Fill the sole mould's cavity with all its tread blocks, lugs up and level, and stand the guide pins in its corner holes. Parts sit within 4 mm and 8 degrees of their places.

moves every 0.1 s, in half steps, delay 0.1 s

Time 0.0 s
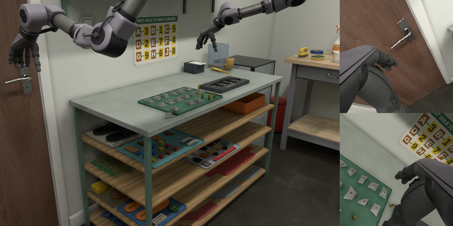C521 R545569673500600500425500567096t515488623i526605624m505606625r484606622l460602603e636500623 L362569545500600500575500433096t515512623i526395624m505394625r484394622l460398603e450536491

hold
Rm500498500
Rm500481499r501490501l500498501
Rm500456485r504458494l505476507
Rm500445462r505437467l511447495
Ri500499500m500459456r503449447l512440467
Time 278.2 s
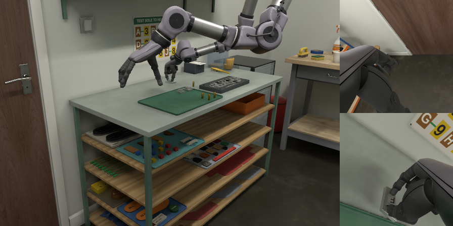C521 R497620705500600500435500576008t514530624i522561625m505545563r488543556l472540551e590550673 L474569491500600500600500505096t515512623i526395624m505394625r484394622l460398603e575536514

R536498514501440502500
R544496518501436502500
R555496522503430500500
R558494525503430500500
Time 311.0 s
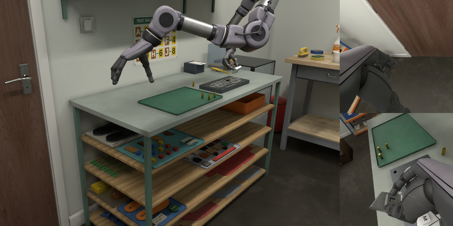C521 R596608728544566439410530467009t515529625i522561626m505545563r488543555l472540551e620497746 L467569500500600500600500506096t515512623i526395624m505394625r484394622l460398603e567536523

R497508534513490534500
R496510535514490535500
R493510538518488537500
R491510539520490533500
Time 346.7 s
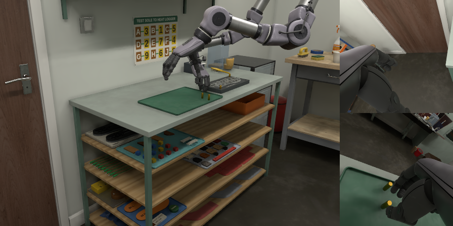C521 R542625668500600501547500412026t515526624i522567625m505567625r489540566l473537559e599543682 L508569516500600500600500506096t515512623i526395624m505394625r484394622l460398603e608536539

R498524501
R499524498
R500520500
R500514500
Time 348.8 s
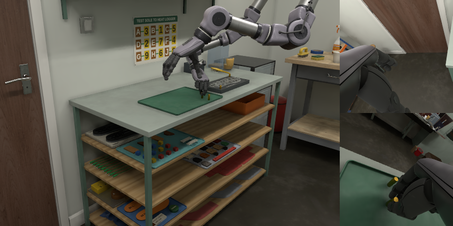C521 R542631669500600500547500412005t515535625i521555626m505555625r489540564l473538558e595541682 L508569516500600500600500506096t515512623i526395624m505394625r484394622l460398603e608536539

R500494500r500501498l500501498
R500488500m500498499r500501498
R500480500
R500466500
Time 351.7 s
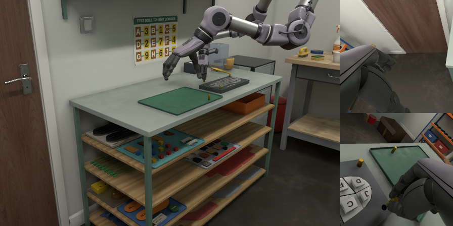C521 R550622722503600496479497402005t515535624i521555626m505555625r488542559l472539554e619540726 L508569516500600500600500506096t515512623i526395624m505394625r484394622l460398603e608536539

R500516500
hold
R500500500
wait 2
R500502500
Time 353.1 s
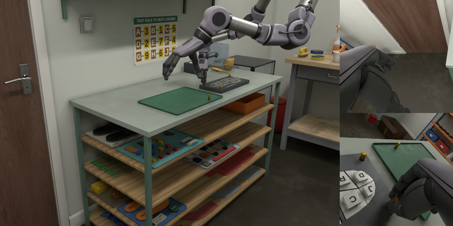C521 R550627722503600496479497402005t515535624i521555626m505555625r488542559l472539554e615540723 L508569516500600500600500506096t515512623i526395624m505394625r484394622l460398603e608536539

R500504500
R500510500
R500512500
R500508500
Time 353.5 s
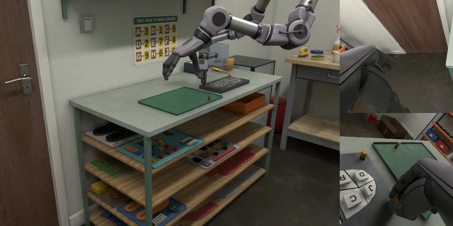C521 R550628722503600496479497402005t515535624i521555626m505555625r488542559l472539554e615540723 L508569516500600500600500506096t515512623i526395624m505394625r484394622l460398603e608536539

R500504500
hold
hold
Rt501505499i500496499
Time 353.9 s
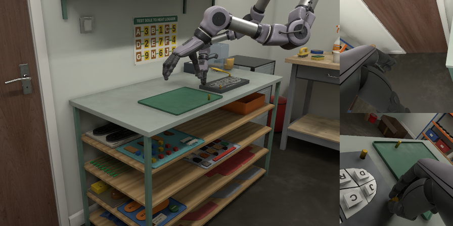C521 R550629722503600496479497402005t515535624i521555626m505555625r488542559l472539554e613540722 L508569516500600500600500506096t515512623i526395624m505394625r484394622l460398603e608536539

Rt500502500i500499500m500499500
Rt500499500i500501500m500501500
hold
Rt500499500i500501500m500501500
Rt500499500i500501500m500502500
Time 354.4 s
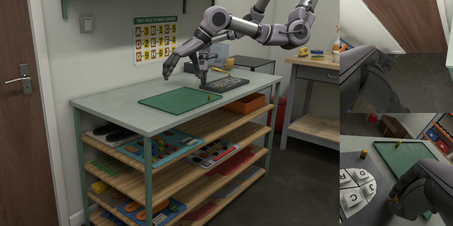C521 R550629722503600496479497402007t514534624i521557626m505556625r488542559l472539554e614540722 L508569516500600500600500506096t515512623i526395624m505394625r484394622l460398603e608536539

Rt500497500i500503500m500504500
Rt500495500i501507500m500507500r500499502l500499502
Ri501507499r500499504l500499503
Rt501499500i500504499r500499505l500499504
Rr500499504l500499503
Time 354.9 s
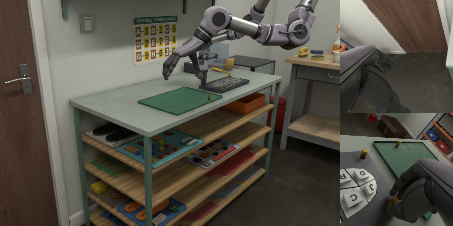C521 R550629722503600496479497402018t514529625i522562626m505562625r489541561l473539556e614540722 L508569516500600500600500506096t515512623i526395624m505394625r484394622l460398603e608536539

Rl500499502
Rr500500502
R500498500r500500501l500500501
R500494500
R501482502
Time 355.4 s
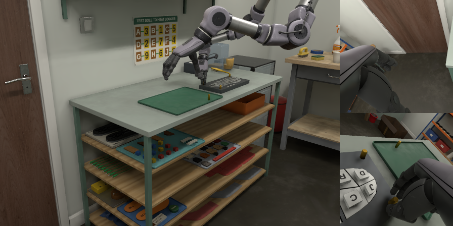C521 R550629722503600496479497402018t515530625i522564625m505563625r489540566l473537559e614540722 L508569516500600500600500506096t515512623i526395624m505394625r484394622l460398603e608536539

R502470499t500498500i500502500m500502500
R501456486498498501500t500496500i500504500m500504500
R501452467498494501500
R501464436500490500500
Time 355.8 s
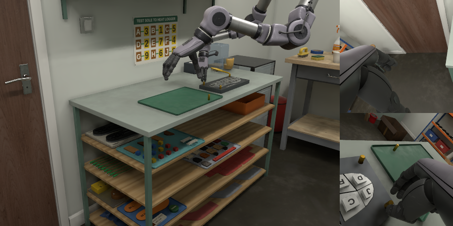C521 R550623721502600496480497402022t515528625i522565625m505565625r489540566l473538559e618540725 L508569516500600500600500506096t515512623i526395624m505394625r484394622l460398603e608536539

R501482408500484500500
R502494388501482502500
R502498385501482502500
R504500387501482502500
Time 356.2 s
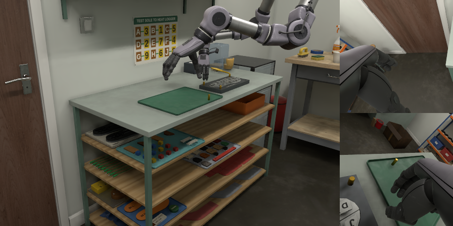C521 R550618704502600497490497401026t515526625i522567625m505567625r489540566l473538559e623545717 L508569516500600500600500506096t515512623i526395624m505394625r484394622l460398603e608536539

R502500385501480502500
R502500391501482502500
R501500397501482502500
R502502407503484500500
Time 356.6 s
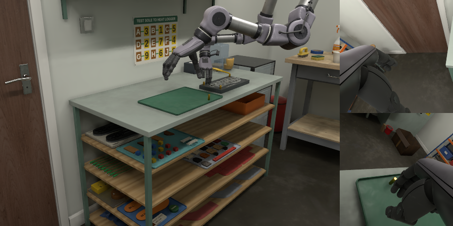C521 R551618681501600498503498400026t515526625i522567625m505567625r489540566l473538559e623550698 L508569516500600500600500506096t515512623i526395624m505394625r484394622l460398603e608536539

R503506416503486500500
R503514435500490500500
R501522455500492500500
R501528476
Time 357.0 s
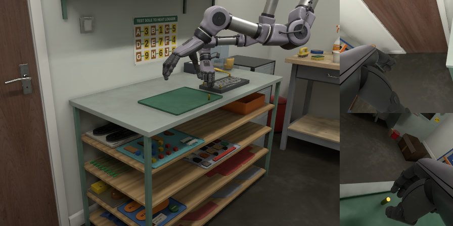C521 R551620664500600500513500401026t515526625i522567625m505567625r489540566l473538559e621550683 L508569516500600500600500506096t515512623i526395624m505394625r484394622l460398603e608536539

R501528492
R501518502
hold
hold
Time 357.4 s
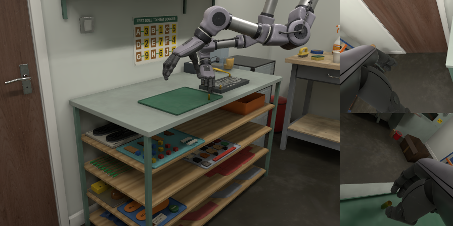C521 R551625661501600500514500401026t515526625i522567625m505567625r489540566l473538559e619550680 L508569516500600500600500506096t515512623i526395624m505394625r484394622l460398603e608536539

hold
R499508498501500502500
R499518498
R499524498
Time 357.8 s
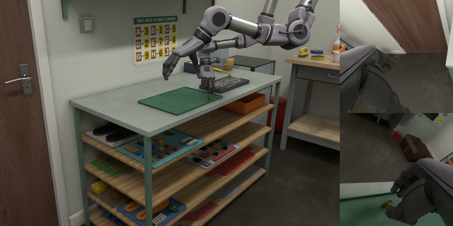C521 R551626661500600500514500401026t515526625i522567625m505567625r489540566l473538559e619550680 L508569516500600500600500506096t515512623i526395624m505394625r484394622l460398603e608536539

R498524501
R500520500
R500516500
hold
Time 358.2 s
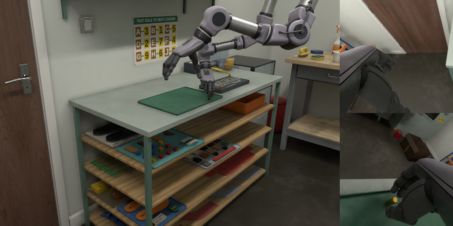C521 R551630661500600500514500401026t515526625i522567625m505567625r489540566l473538559e616549680 L508569516500600500600500506096t515512623i526395624m505394625r484394622l460398603e608536539

hold
hold
Rt500505500i500497500m500496500
Rt500507500i500496500m500495500
Ri500496500m500495500
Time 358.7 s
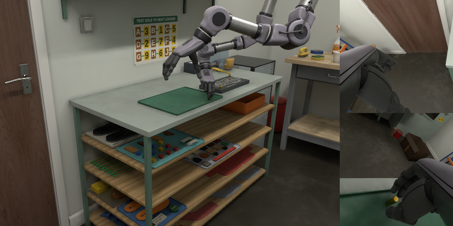C521 R551631661500600500514500401025t515527625i522567625m505567625r489540566l473538559e616549680 L508569516500600500600500506096t515512623i526395624m505394625r484394622l460398603e608536539

Rt500505500i500495500m500494500
Rt500505500i500496500m500494500
Rt500505500i500495500m500494500
Rt500505500i500495500m500494500
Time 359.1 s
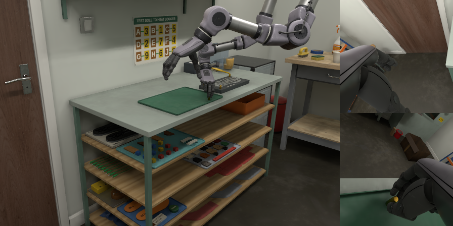C521 R551631661500600500514500401011t515534625i522561625m505559626r489540566l473538559e616549680 L508569516500600500600500506096t515512623i526395624m505394625r484394622l460398603e608536539

Ri500495500m500494500
Rt500502499i500499500m500498499
Rt500507497i500498499m500498498r500500499l500500499
R500500500t501509497r500500497l500500497
